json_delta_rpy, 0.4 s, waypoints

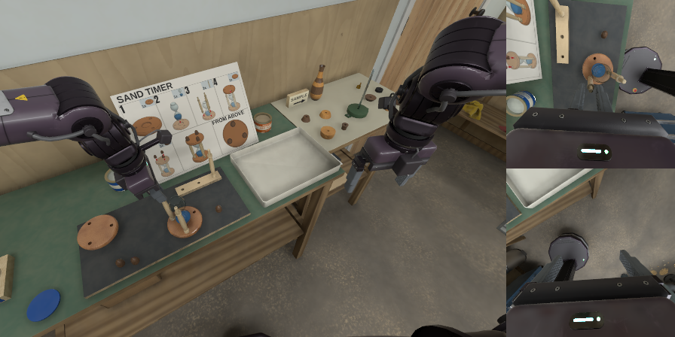R 398 -322 234, 0 0 -100, 0 -100 0, 110. L 502 169 153, 6 -16 -99, -94 -35 0, 21. Base. Camera 133 -12 636, 65 -10 -75, -15 -99 0

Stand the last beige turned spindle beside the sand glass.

{"right": {"position": {"x": -0.5, "y": 0.2, "z": 0.2}, "rotation": {"roll": 0.1, "pitch": 0.0, "yaw": 0.0}}, "left": {"position": {"x": 43.0, "y": -36.5, "z": 33.1}, "rotation": {"roll": -3.0, "pitch": -0.8, "yaw": -4.4}, "grip": 0.23}, "base": {"forward": 0.0, "left": -0.1, "turn_left": 0.0}}
